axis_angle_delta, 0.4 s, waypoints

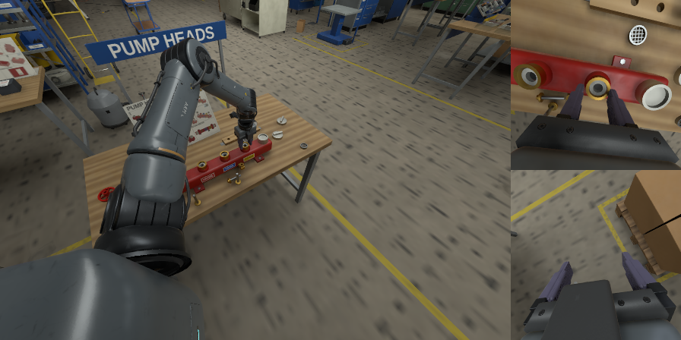R 348 -219 848, 48 0 -88, 0 -100 0, 94. L 310 748 942, -3 9 -100, 95 32 0, 44. Base. Head 75 52. Camera 180 73 1594, 16 60 -78, 96 -26 0

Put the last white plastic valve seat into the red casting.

right position: 0.0 0.0 0.0
left position: 0.1 -0.1 0.6
base: 0.0 0.0 0.0
head: -0.1 0.0
